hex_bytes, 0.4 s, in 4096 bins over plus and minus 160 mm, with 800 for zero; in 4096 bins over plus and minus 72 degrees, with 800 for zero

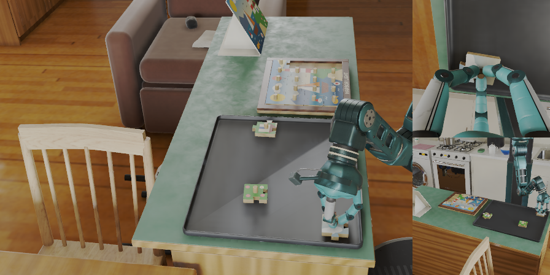R 224 847 869, 0 100 0, 52 0 85, 8, tips 0 -13 152, 10 6 152, -11 6 152. Base. Camera 879, -4 57 82, 100 7 0

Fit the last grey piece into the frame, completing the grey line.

8378036B180180080FFFF80080D8098008008008007F980C800800800
